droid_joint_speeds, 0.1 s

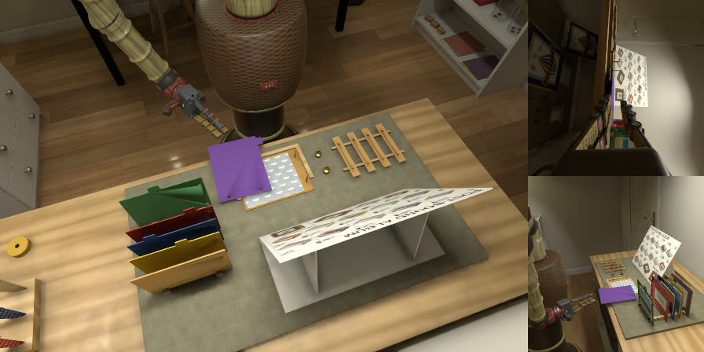R joints 82 64 32 103 73 83 68, 322 -201 37, 90 44 -2, -1 7 100, 18. Torso joints 285. Base. Camera 1005 -221 831, -51 11 -85, 28 96 -4

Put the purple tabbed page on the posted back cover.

[0.00, 0.12, 0.00, -0.08, 0.04, 0.02, 0.06, 0.86, 0.000, 0.000, 0.000, 0.00]
